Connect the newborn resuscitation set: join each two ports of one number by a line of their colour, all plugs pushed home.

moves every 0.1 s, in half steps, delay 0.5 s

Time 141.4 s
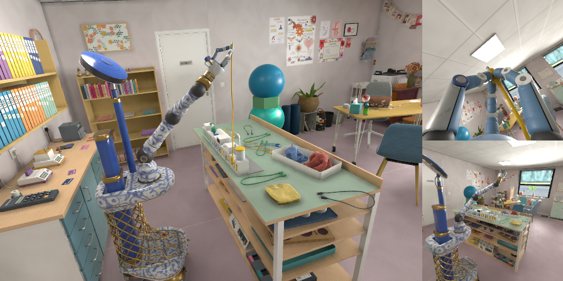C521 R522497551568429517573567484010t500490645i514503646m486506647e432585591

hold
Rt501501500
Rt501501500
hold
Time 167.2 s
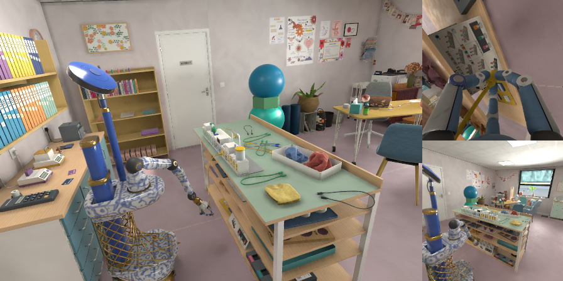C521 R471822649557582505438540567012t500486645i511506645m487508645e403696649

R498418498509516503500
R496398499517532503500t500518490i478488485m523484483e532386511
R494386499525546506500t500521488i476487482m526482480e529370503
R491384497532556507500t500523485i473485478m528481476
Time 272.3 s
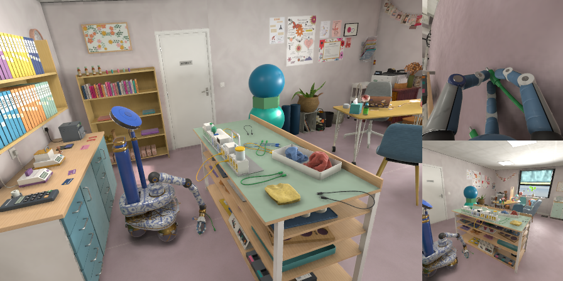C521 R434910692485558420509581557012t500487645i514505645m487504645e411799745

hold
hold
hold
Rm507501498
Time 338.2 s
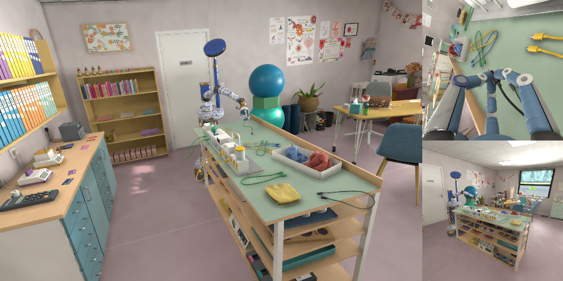C521 R569657796504553415496585553008t500491644i513504645m488504645e506592895

R483380521488498504500
R483382519488498504500
R483382519489498506500t500499500
R485380519489498506500m509499496
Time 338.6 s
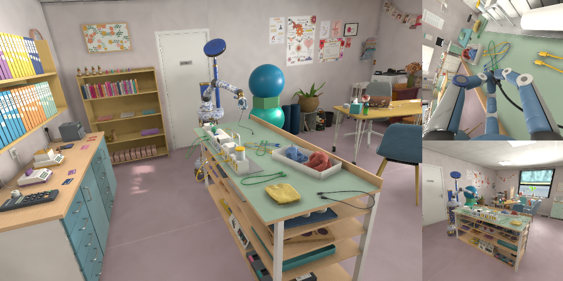C521 R565628801505545411491589545008t500491644i513504645m488504645e500576902

R486380516488500504500
R488380514488500504500t500502499i493499497m507499497
R492386511488498504500
R493394509488498504500
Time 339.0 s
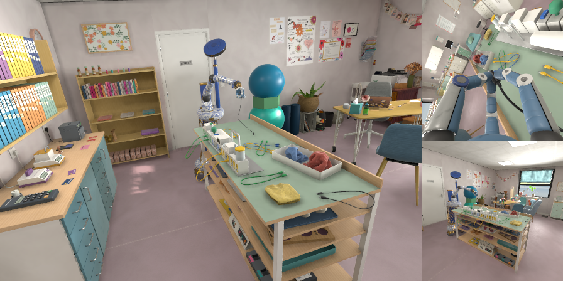C521 R562604805505538408488592537008t500491644i513505645m488504645e494564911

R497412505490500504500t500501500
R501430504492500503500
R500440502490498504500
R499440504490498504500
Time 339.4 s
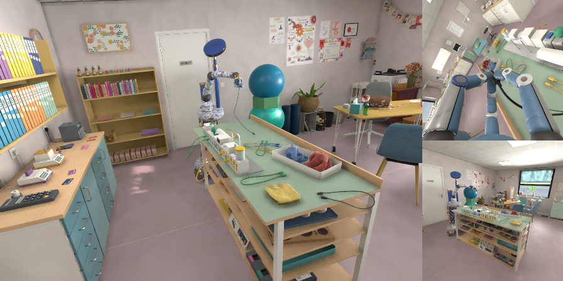C521 R559578809505530405484594529008t500490644i513505645m488504645e491558918

R495440509490500502500
R490440514490500502500
R478432524492500503500
R465424536492500503500
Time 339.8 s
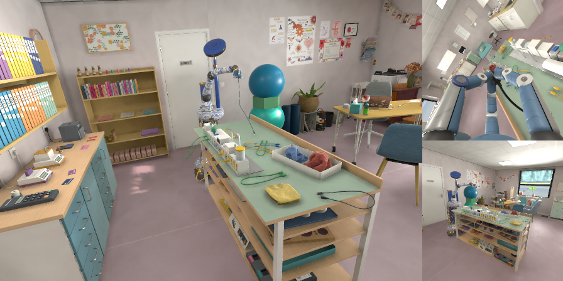C521 R558555810505523403480596522008t500491644i513505645m488504645e492558920

R457422548492500503500
R452424553492498501500
R450424553494500501500
R450424553494500503500
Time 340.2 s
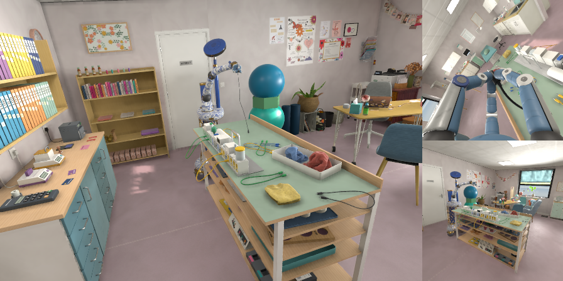C521 R557541812505517402478596515008t500491644i513505645m488504645e493557921

R452424553494500503500
R448424553494500503500
R448424553494500503500
R450424553494500503500m508499497
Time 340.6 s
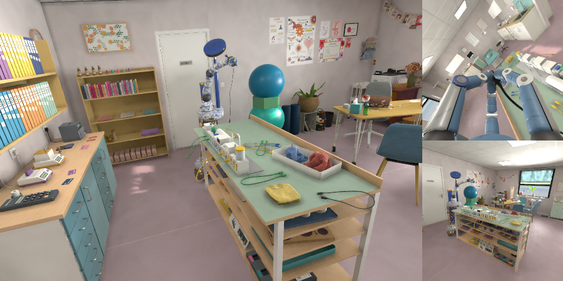C521 R549525821506511401476597509008t500491644i513505645m488504645e487551930

R452426553494500503500
R453428548494502501500
R462440541494500501500
R472458529
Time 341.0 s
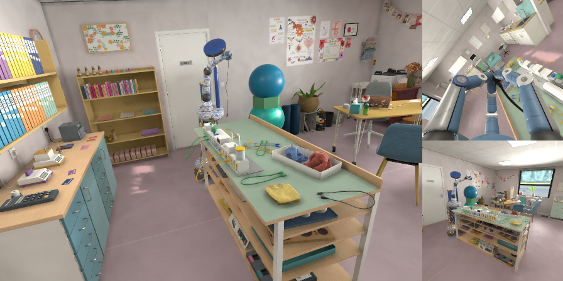C521 R539510832506507400474596506008t500491644i513505645m488504645e481546940

R484478515
hold
hold
hold
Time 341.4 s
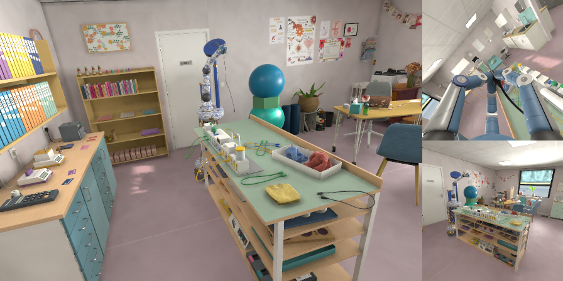C521 R528492845506503400472596501008t500491644i513505645m488505646e478544947

hold
hold
hold
hold
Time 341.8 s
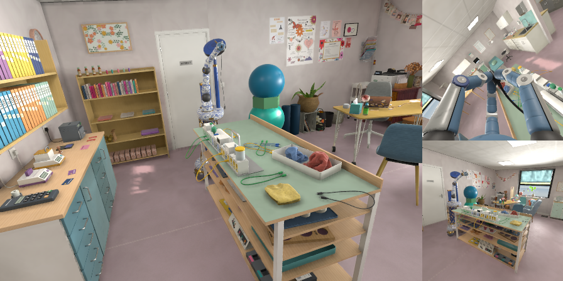C521 R524486849506501400471596499008t500491644i513505645m488505646e477544948

hold
hold
hold
hold
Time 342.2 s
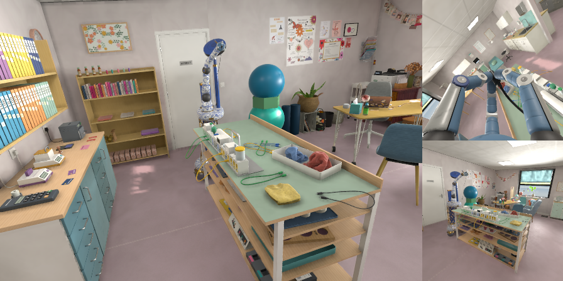C521 R524486848506501400471596499008t500491644i513505645m488505646e477544948

hold
hold
Ri493499497 B500497504
B499492509
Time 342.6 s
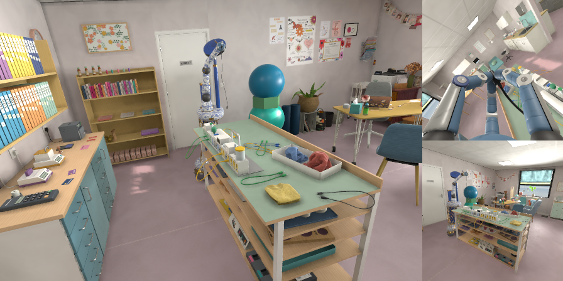C521 R524486848506501400471596499008t500491644i513505645m488505646e478544948

Rm508499496 B498487515
B497483521
B497478526
B497474531
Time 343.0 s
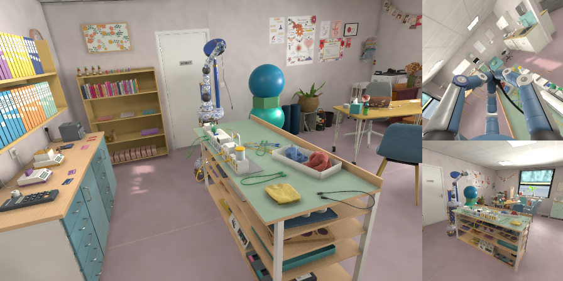C521 R524486848506501400471596499008t500491644i513505645m488505646e478544948

B496470536
B496466541
B496462546
B496458550
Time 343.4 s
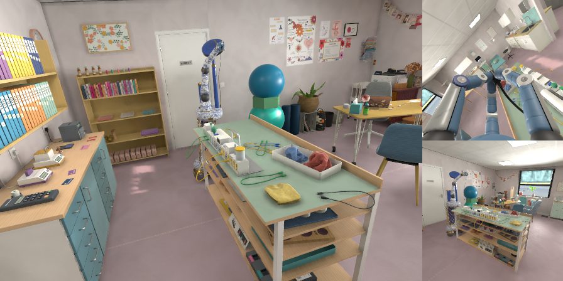C521 R524486851510501400471596498008t500491644i513505645m488505645e474544949

B495455553
B495453556
B495450559
B495448562
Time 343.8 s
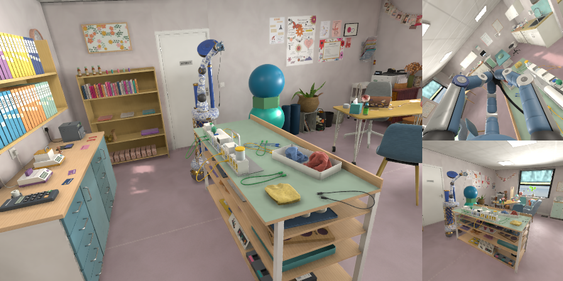C521 R525486859521501402472596495008t500491644i513505645m488505645e464544951

B495446564
B495445566
B494444567
B494444567
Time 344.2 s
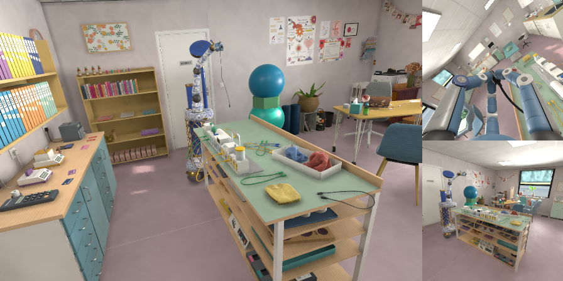C521 R524486868535501406473596491008t500491644i513505645m488505645e448544951

B495444567
B495444567
Rm508500497 B495445566
B495446564
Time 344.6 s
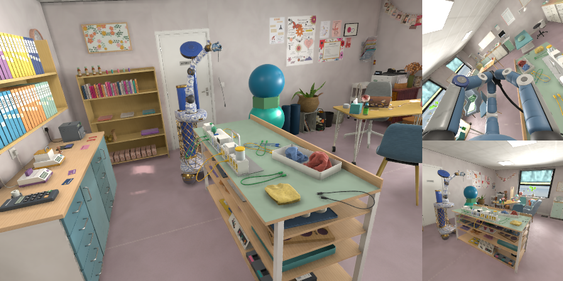C521 R520486883554501416475596485008t500491644i513505645m488505645e430544947

B495448562
Ri492499497m508499497 B495450560
B495452557
B495455554
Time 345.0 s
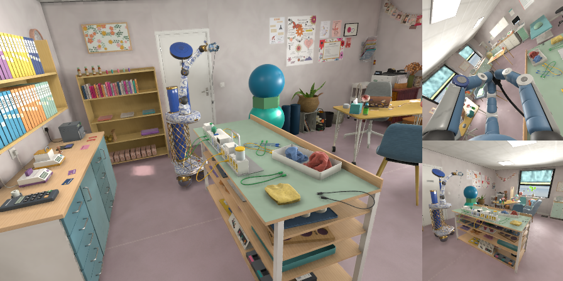C521 R513486896570501429479596481008t500491644i513505645m488505645e412544940

Ri493498497m507498497 B495458550
B496461546
B496465542
B496469537
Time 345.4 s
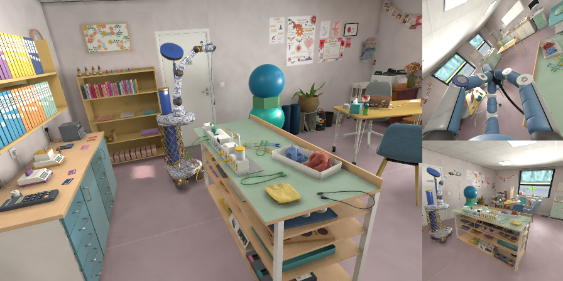C521 R504486906583501444483596477008t500491644i513505646m488505645e397544930

B496473532
B497477527
B498482521
B498487516
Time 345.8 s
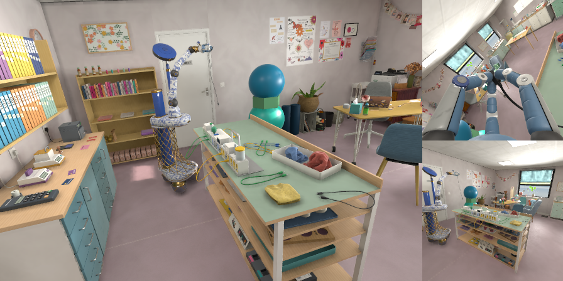C521 R496486913590501457487596475008t500491644i513505646m488505646e387544920

B499492511
hold
B500498501
B500496501
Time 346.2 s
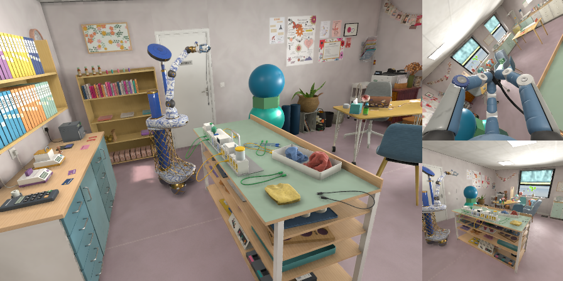C521 R490486916594501467489596473008t500491644i513505646m487505646e380544913

B499493502
B499490503
B499487504
B500485504
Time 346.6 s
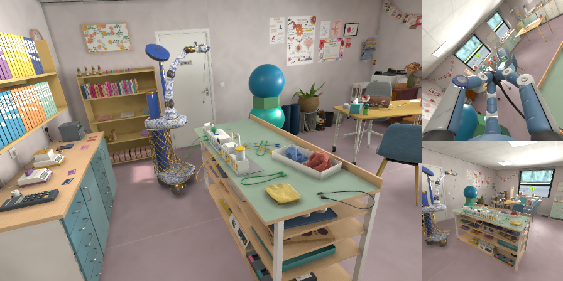C521 R488486918595501470490596473008t500491644i513505646m487505646e379544910

B500482505
B499478507
B499475508
Rm508499497 B499473508
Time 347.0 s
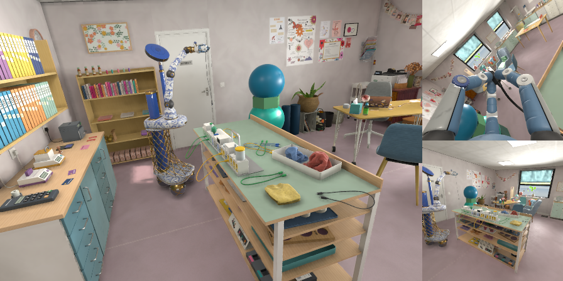C521 R487486916596501470490596473008t500491644i513505646m487505646e378544908

B499471508
B499468509
B499465511
B498462512
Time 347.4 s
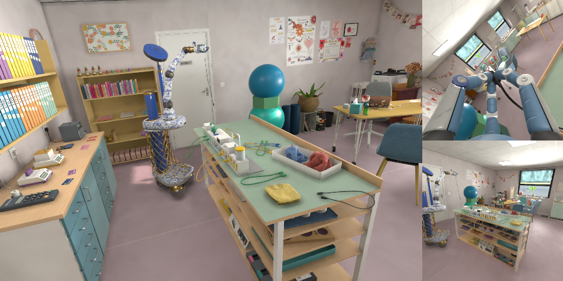C521 R485486911596501472491596473008t500491644i513505646m487505646e375544901

B498460512
B498458512
B499456513
B499454514
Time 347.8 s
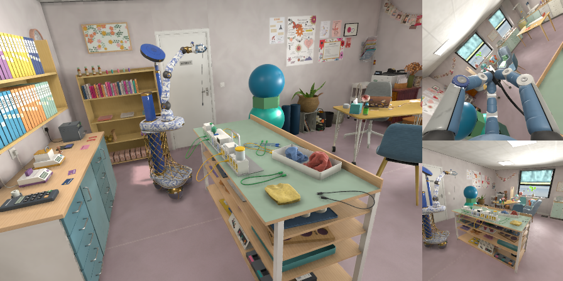C521 R480486903597501474492596472008t500491644i513505646m488505646e371544890

B499452515
B498450515
B498448515
B498447516
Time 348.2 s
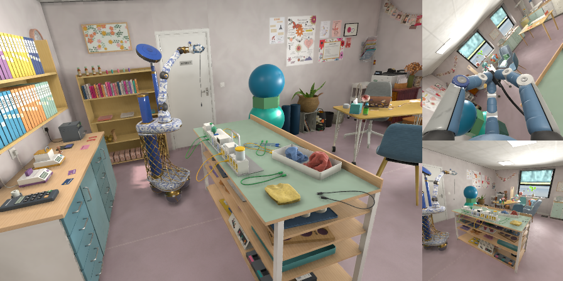C521 R475486892597501478493596472008t500491644i513505646m488505646e366544874

B498445517
B498444517
B498443517
B499442517
